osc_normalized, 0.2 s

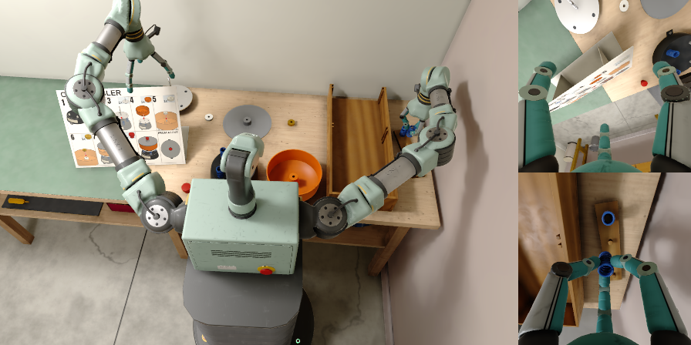R 528 -570 125, 0 0 -100, -47 -88 0, 18, tips 0 -16 147, 16 9 147, -15 8 146. L 544 359 340, 0 0 -100, 0 -100 0, 142, tips 0 82 147, 71 -41 147, -71 -41 147. Base. Camera -434 -81 1238, 56 4 -83, 5 -100 -2

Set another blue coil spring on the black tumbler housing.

[-0.089, 0.276, 0.118, 0.000, 0.000, 0.000, 0.95, 0.000, 0.006, -0.003, -0.009, -0.003, -0.006, 0.006, -0.003, -0.007, 0.000, 0.000, 0.000, 0.000, 0.000, 0.000, -1.00, 0.000, 0.000, 0.000, 0.000, 0.000, 0.000, 0.000, 0.000, 0.000, 0.000, 0.000, 0.000]
